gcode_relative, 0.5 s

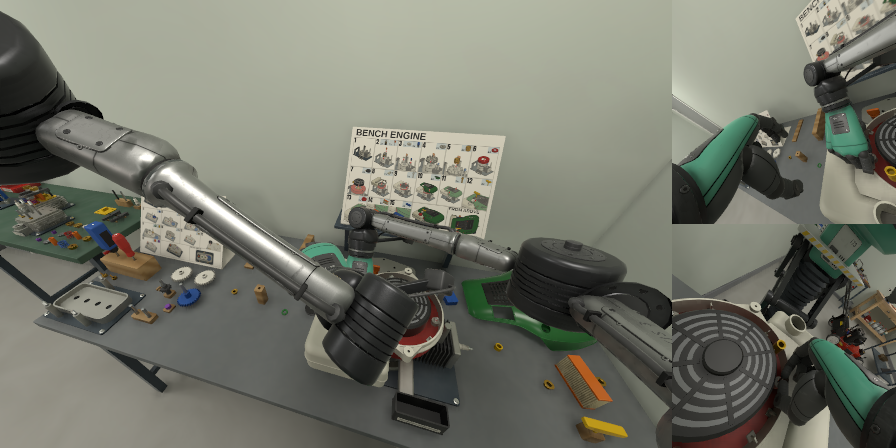R 421 -64 207, 3 -3 -100, -98 21 -4, 0, tips 17 35 107, 19 54 108, 7 43 71, -10 40 63, -21 39 56. L 349 23 384, 31 16 -94, -88 -32 -34, 69, tips 15 -5 124, 24 -89 126, 6 -89 125, -10 -40 66, -21 -39 60. Base. Head 0 35. Camera 95 0 703, 81 0 -59, 0 -100 0

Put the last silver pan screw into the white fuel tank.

T1 G91 G1 X0.1 Y0.0 Z2.9 A0.0 B0.1 C0.0 S4.4
T1 M100 (thumb) -0.1 -6.2 0.5
T1 M100 (index) -0.1 6.5 0.0
T2 G91 G1 X0.0 Y0.0 Z0.0 A0.0 B0.0 C0.0 S69.2
